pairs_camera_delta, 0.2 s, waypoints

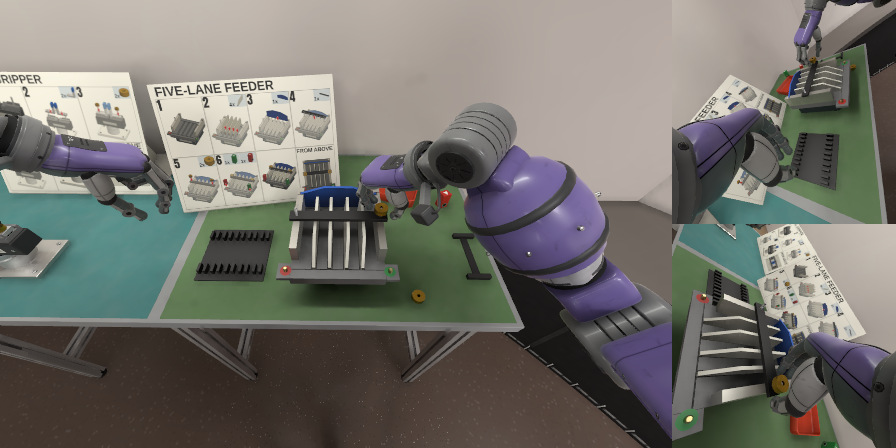R 88 -31 486, 16 49 86, -76 -50 42, 35, tips 15 22 124, 24 72 125, 6 72 125, -10 41 65. L -306 -25 422, 0 64 76, -77 49 -41, 16, tips 15 -32 124, 24 -62 125, 6 -62 125, -10 -41 65. Base. Head 0 50. Camera 503, 0 -64 -76

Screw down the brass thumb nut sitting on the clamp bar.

R: position x=+0 y=-13 z=-15 rotation rx=+0.0 ry=-1.6 rz=-1.9 grip=+1 thumb thumb_x=+0 thumb_y=+0 thumb_z=+0 index index_x=+0 index_y=+0 index_z=+0 middle middle_x=+0 middle_y=+0 middle_z=+0 ring ring_x=+0 ring_y=-1 ring_z=+1 | L: grip=+1 thumb thumb_x=+0 thumb_y=+0 thumb_z=+0 index index_x=+0 index_y=+0 index_z=+0 middle middle_x=+0 middle_y=+0 middle_z=+0 ring ring_x=+0 ring_y=+0 ring_z=+0
